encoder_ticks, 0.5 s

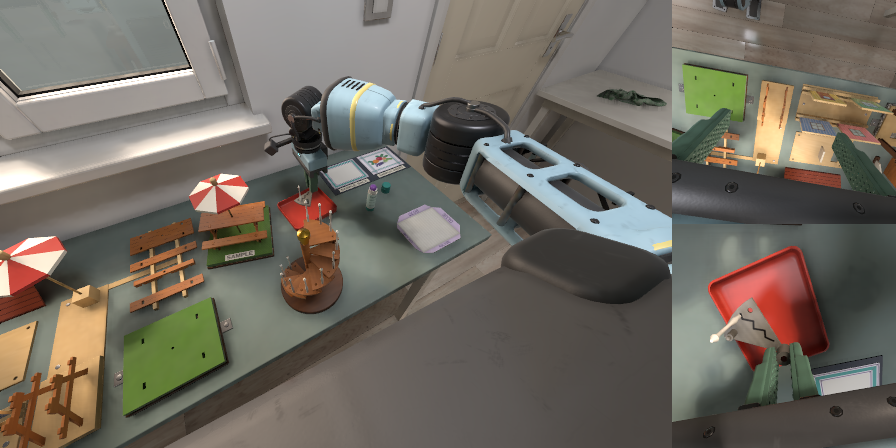R joints 111 20 -92 55 -92 84 -58, 654 -185 81, 0 0 -100, 100 5 0, 14. L joints 40 113 5 130 119 -89 38, 324 389 291, 0 0 -100, 0 100 0, 110. Torso joints 403. Base. Head -26 51. Camera 183 -33 522, 56 -27 -78, -43 -90 0
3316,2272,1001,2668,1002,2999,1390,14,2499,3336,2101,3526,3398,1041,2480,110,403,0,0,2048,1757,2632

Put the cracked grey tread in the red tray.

3295,2266,996,2656,994,2978,1384,9,2499,3336,2101,3526,3398,1041,2480,110,403,0,0,2048,1757,2632
